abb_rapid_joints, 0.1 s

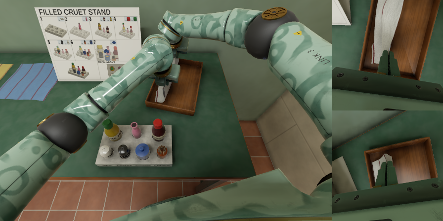R joints 97 16 -110 53 -130 73 -125, 715 -217 901, 44 -25 -86, -48 -88 1, 2. L joints 67 -10 -61 68 64 -102 66, 559 -127 902, 37 -21 -91, -48 -88 0, 2. Torso joints 302. Base. Head -15 56. Camera 149 -18 1326, 54 -14 -83, -26 -97 0
T_ROB_R: MoveAbsJ [96.8,16.0,-110.0,52.5,-130.0,73.5,-124.9], vmax, fine, tool0;
T_ROB_R: g_MoveTo 1.8;
T_ROB_L: MoveAbsJ [66.6,-10.3,-60.9,68.3,64.0,-102.1,65.5], vmax, fine, tool0;
T_ROB_L: g_MoveTo 1.8;
Set_torso [302.4];
Set_base [0.0,0.0,0.0];
Set_head [-15.0,56.0];

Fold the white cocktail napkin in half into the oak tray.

T_ROB_R: MoveAbsJ [96.1,18.3,-110.4,55.3,-131.0,72.3,-123.0], vmax, fine, tool0;
T_ROB_R: g_MoveTo 0.0;
T_ROB_L: MoveAbsJ [65.7,-11.8,-62.1,66.7,62.0,-100.1,65.5], vmax, fine, tool0;
T_ROB_L: g_MoveTo 0.3;
